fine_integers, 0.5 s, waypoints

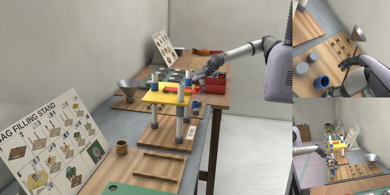R 432 -262 101, 0 0 -100, 100 4 0, 51, tips 13 7 105, 20 71 106, 5 71 105, -8 34 55. Base. Camera 234 1122 617, 31 -88 -37, -95 -33 -1
43169,-26178,10121,21686,22674,15,5115,1288,720,10465,1964,7107,10570,549,7084,10543,-841,3384,5501,0,0,0

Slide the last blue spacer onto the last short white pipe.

43123,-26503,6175,21736,22622,6,5133,1295,729,10467,2056,7091,10563,545,7089,10539,-842,3421,5483,-1,60,0
